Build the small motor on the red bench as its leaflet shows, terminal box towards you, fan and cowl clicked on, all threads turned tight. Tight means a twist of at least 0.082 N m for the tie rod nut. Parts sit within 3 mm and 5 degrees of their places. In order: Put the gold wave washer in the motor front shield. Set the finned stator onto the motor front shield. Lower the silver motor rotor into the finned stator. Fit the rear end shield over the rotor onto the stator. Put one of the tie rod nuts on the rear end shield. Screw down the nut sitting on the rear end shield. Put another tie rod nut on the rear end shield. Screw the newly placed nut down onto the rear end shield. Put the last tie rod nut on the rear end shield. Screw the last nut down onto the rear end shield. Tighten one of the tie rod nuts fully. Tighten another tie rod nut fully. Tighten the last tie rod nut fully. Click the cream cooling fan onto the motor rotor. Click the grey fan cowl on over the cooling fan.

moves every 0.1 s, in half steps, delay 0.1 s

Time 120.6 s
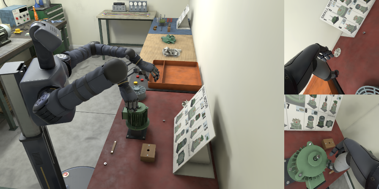C533 R486672486500600500558500419011t513527625i515562625m506543574r490540566l478539560e473590434 L514674571535593507421525556046t515484624i521423626m504422625r487422622l472420609e409638620

R477502524t502503500
R470500507t499500500
R469498490t499499500
R472500478
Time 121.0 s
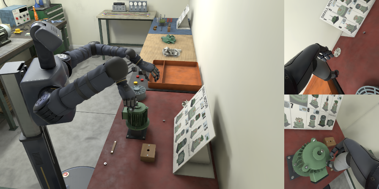C533 R482672489501600500558500419009t515531624i516567626m506543574r490540566l478539560e473590438 L515675571535593507421525556046t515484624i521423626m504422625r487422622l472420609e409638620

R477500469i499495499
R500498467i500493498
R515498474i500497499
R513502486
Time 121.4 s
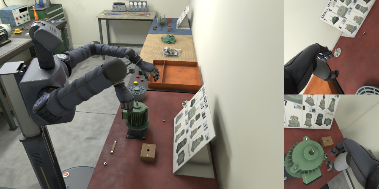C533 R480672483501600500558500419007t515531624i516562625m506543574r490540566l478539560e473590434 L514674571535593507421525556046t515484624i521423626m504422625r487422622l472420609e410638620

Ri500501500
hold
hold
hold
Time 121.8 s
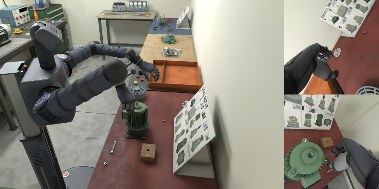C533 R481672482500600500558500419007t515531624i516562625m506543574r490540566l478539560e473590432 L514674571535593507421525556046t515484624i521423626m504422625r487422622l472420609e409638620

R513500505
R524500511
R527500517e502500513
R524500523e500500520
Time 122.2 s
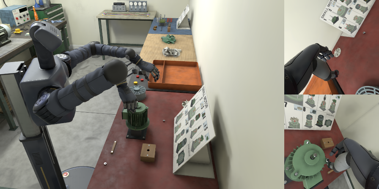C533 R484672484500600500558500419011t510527624i516563625m506543574r490540566l478539560e474590432 L514674571535593507421525556046t515484624i521423626m504422625r487422622l472420609e409638620

R507500528t506505500
R486502530t503505500
R473500515t501501500
R468498498t499500500
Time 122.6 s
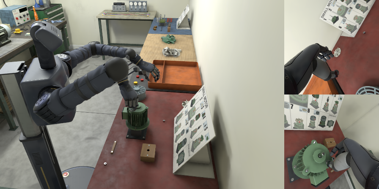C533 R484672490500600500558500419006t516532625i516563625m506543574r490540566l478539560e474590438 L515675571535593507421525556046t515484624i521423626m504422625r487422622l472420609e409638620

R470498484
R473500472i499497500
R488500467i499493499
R512498470i500494499
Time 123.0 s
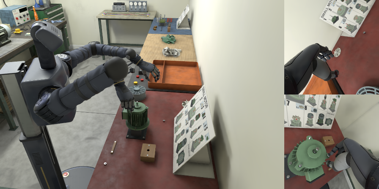C533 R479672486500600500558500419008t515531625i515565626m506543574r490540566l478539560e473589437 L515675571535593507421525556046t515484624i521423626m504422625r487422622l472420609e410638620

R527500485i500499500
R532502502
R530500516
R524500525t505502500
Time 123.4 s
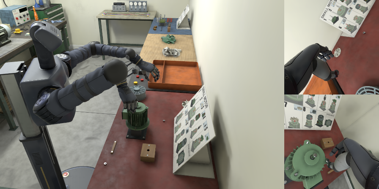C533 R484672484500600500558500419011t509527625i515562625m506543574r490540566l478539560e474590432 L514674571535593507421525556046t515484624i521423626m504422625r487422622l472420609e409638620

R507502530t508506499
R486502530
R473500515t501501500
R468498498t499500500e493488505
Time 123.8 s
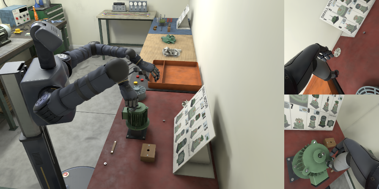C533 R484672490500600500558500419006t517532624i515563626m506543574r490540566l478539560e474591438 L515675571535593507421525556046t515484624i521423626m504422625r487422622l472420609e409638620

R471498482
R473500472
R488500469i499493498
R511498472i499494498
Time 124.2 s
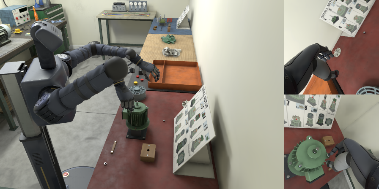C533 R479672486500600500558500419008t516531624i515564626m506543574r490540566l478539560e473589437 L515675571535593507421525556046t515484624i521423626m504422625r487422622l472420609e410638620

R527500485i500499500
R533502500
R530500514
R524500523
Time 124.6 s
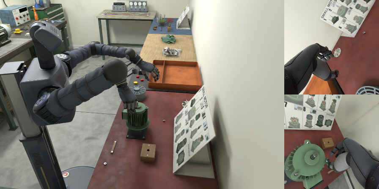C533 R485672484500600500558500419012t510526625i515562626m506543574r490540566l478539560e474590433 L514674571535593507421525556046t515484624i521423626m504422625r487422622l472420609e409638620

R507502530t506506500
R486502530
R473500515t501501500
R468498498t499500500
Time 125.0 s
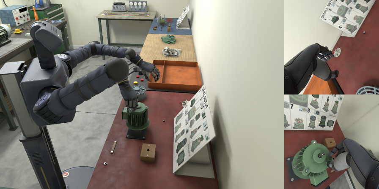C533 R484672489500600500558500419006t516532625i515562626m506543574r490540566l478539560e474591438 L515675571535593507421525556046t515484624i521423626m504422625r487422622l472420609e409638620

R470498484t499499500
R472500474
R488500467i499493498
R510498469i500494498
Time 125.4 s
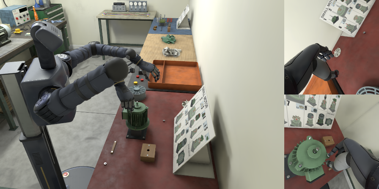C533 R479672486500600500558500419008t515531625i515565626m506543574r490540566l478539560e473590437 L515675571535593507421525556046t515484624i521423626m504422625r487422622l472420609e410638620

R527500485i500499500
R532502502e500500498
R530502516
R524500525
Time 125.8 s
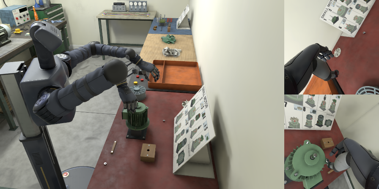C533 R484672484500600500558500419011t509527625i515562626m506543574r490540566l478539560e474590432 L514674571535593507421525556046t515484624i521423626m504422625r487422622l472420609e409638620

R507500530t507506499
R486502530
R473500515t501501500
R468498498
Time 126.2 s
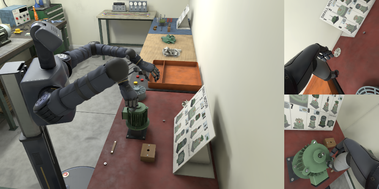C533 R484672490500600500558500419006t516531624i515562626m506543574r490540566l478539560e474591438 L515675571535593507421525556046t515484624i521423626m504422625r487422622l472420609e409638620

R471498482t499499500
R473502472i499498499
R488500467i499493498
R510498469i500494498
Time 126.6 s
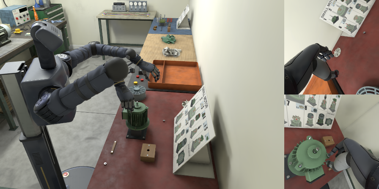C533 R479672486500600500558500419008t515531624i515564626m506543574r490540566l478539560e473590437 L515675571535593507421525556046t515484624i521423626m504422625r487422622l472420609e410638620

R527500485i500499500
R532502502
R530500516
R524500525t505503500
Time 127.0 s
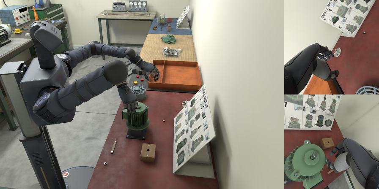C533 R484672483500600500558500419011t509527624i515563625m506543574r490540566l478539560e474590432 L514674571535593507421525556046t515484624i521423626m504422625r487422622l472420609e409638620

R506502532t509505500
R486504530t505505500e496496534
R473500515t501501500
R470496498t499500500
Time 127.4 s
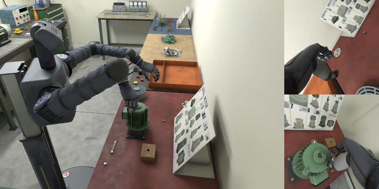C533 R484672490500600500558500419006t517532624i515563625m506543574r490540566l478539560e474591438 L515675571535594507421525556046t515484624i521423626m504422625r487422622l472420609e409638620

R471498482t498499500
R472502474
R488500469i499493498
R511498472i500495499
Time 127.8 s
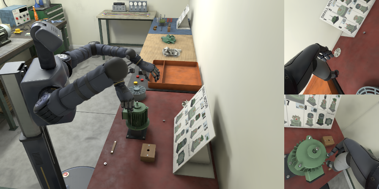C533 R479672486500600500558500419008t515531624i515564626m506543574r490540566l478539560e473590437 L515674571535593507421525556046t515484624i521423626m504422625r487422622l472420609e410638620

R527500485i500499500
R533502500i500501500
R530500514
R525500521
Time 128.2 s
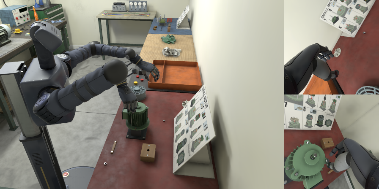C533 R485672484500600500558500419013t511525625i515562625m506543574r490540566l478539560e474591433 L514674571535593507421525556046t515484624i521423626m504422625r487422622l472420609e409638620

R512500521t506507499
R497502514t503504499
R482500501t501501500
R475498491t499500500
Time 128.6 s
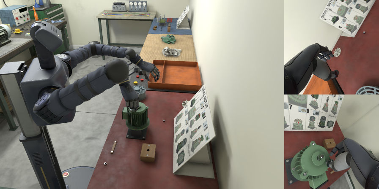C533 R486672487500600500558500419006t516532624i515563625m506543574r490540566l478539560e474591436 L515675571535593507421525556046t515484624i521423626m504422625r487422622l472420609e409638620

R483498493t499499500
hold
hold
R500500500
